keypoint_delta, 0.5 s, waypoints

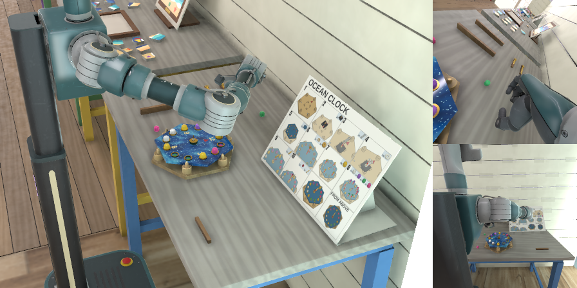R 57 989 1711, 1 100 0, -38 0 92, 21, tips 16 22 107, 17 72 108, 7 43 74, -10 41 66, -22 39 59. Base. Camera 1049, 0 55 83, 100 0 0

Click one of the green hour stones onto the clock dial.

R594511560504500496501500505t500499500i499501500m500500500r500500500l501500501 B500500500
